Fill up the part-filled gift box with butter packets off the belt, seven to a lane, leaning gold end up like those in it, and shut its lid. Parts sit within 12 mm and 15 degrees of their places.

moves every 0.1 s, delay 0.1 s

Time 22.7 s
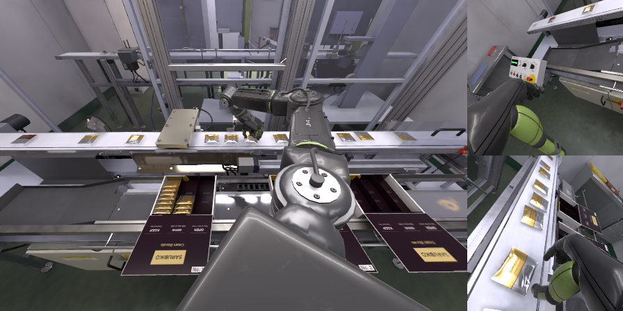C545 R525616401500600500597500478030t515516624i515578625m506544574r490541566l479539560e552555356 L376569240500600500583500444096t515512623i521394624m504394625r487393622l472396602e393556159 E444545

R516499499 B513509499
R515499499 B512509499
R516498500 B512509500
R515498500 B511508500
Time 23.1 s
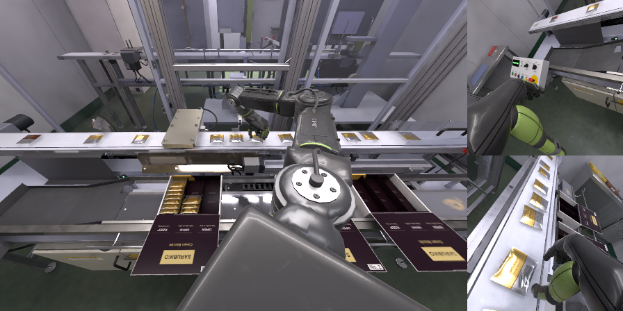C545 R532616402500600500597500478030t515516624i515578625m506544574r490541566l479539560e557554354 L376569240500600500583499444096t515512623i521394624m504394625r487393622l472396602e393556159 E444545

R513498499 B511507500
R512499499 B510507500
R510499499 B508506500
R508499499 B506505499
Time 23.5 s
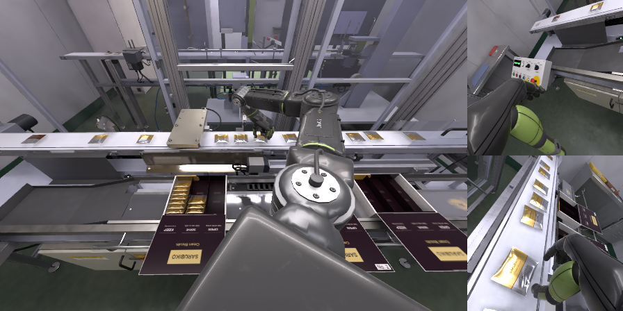C545 R537616402501600500597499477030t515516624i515578625m506544574r490541566l479539560e561554353 L376569240500600500583500444096t515512623i521394624m504394625r487393622l472396602e393556159 E444545

R507498499 B505504500
R505498499 B504503500
R503499499
hold
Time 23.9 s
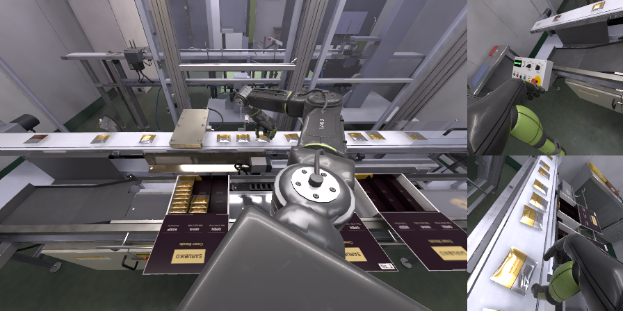C545 R540616402500600500597500478030t515516624i515578625m506544574r490541566l479539560e562554352 L376569240500600500583500444096t515512623i521394624m504394625r487393622l472396602e392556159 E444545

R501499499
hold
hold
hold
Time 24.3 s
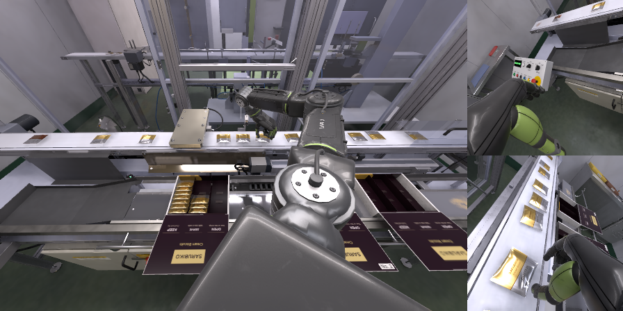C545 R540616402500600500597500478030t515516624i515578625m506544574r490541566l479539560e562554352 L376569240500600500583500444096t515512623i521394624m504394625r487393622l472396602e392556159 E444545

hold
R498498498500499500500
R496498497500498500500
R495498497500497500500
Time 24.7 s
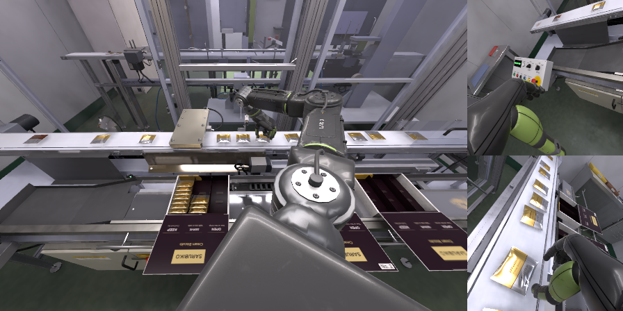C545 R539616402501600500598499478030t515516624i515578625m506544574r490541566l479539560e562554352 L376569240500600500583500444096t515512623i521394624m504394625r487393622l472396602e392556159 E444545

R495499497
R494499497500498499500
R494498497500497499500
R495499498500497500500
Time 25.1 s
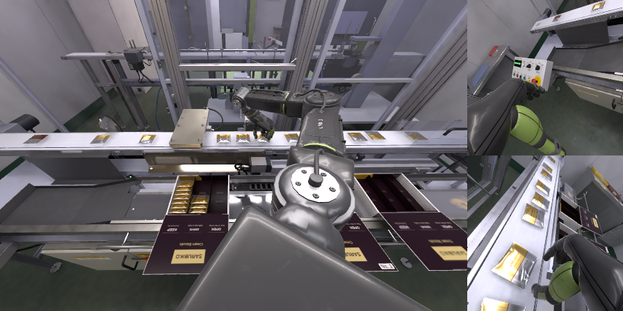C545 R537616401502600500598498482030t515516624i515578625m506544574r490541566l479539560e561554352 L376569240500600500583500444096t515512623i521394624m504394625r487393622l472396602e392556159 E444545

R498501498
R500503498
R500503499
R500501499
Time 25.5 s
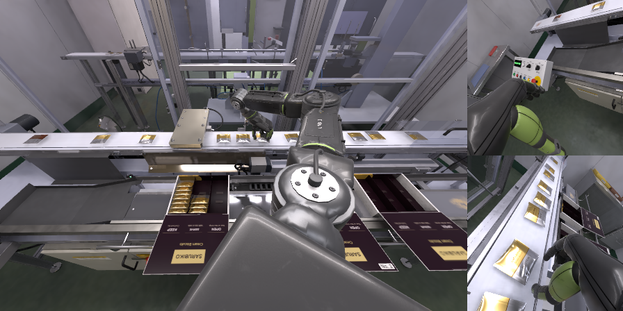C545 R536617401501600500599499484030t515516624i515578625m506544574r490541566l479539560e561554353 L376569240500600500583500444096t515512623i521394624m504394625r487393622l472396602e392556159 E444545

R500501499
R501501498
R501501498
R501501499
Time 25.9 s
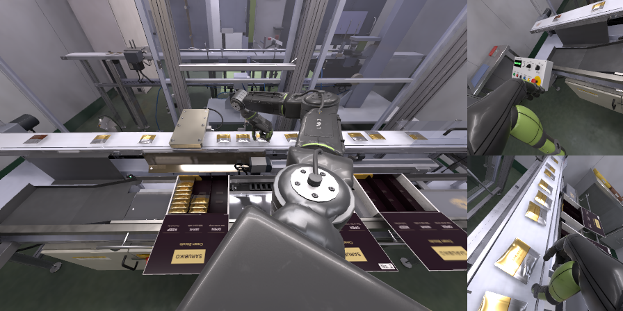C545 R536619401501600500599499484030t515516624i515578625m506544574r490541566l479539560e560555353 L376569240500600500583500444096t515512623i521394624m504394625r487393622l472396602e392556159 E444545

R500501499
hold
R500500499
R501501499
